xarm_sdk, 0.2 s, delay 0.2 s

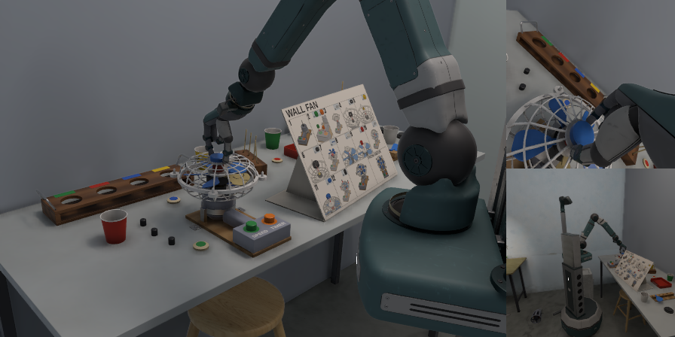R 519 -267 171, 0 0 -100, 85 -52 0, 24, tips 15 19 125, 15 73 126, 6 43 74. Base. Camera 123 785 580, 26 -89 -37, -96 -29 2
arm.set_servo_cartesian([518.9, -266.8, 170.9, 179.8, 0.1, 58.4])
arm.set_gripper_position(217)
arm.move_thumb(15.3, 18.7, 124.5)
arm.move_index(15.1, 73.0, 125.9)
arm.move_middle(6.2, 43.3, 74.0)
base.move(0.0, 0.0, 0.0)

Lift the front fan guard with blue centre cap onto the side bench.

arm.set_servo_cartesian([518.6, -266.7, 170.3, 179.9, 0.2, 58.3])
arm.set_gripper_position(78)
arm.move_thumb(15.2, 25.0, 123.7)
arm.move_index(15.9, 62.9, 124.2)
arm.move_middle(6.2, 43.3, 74.1)
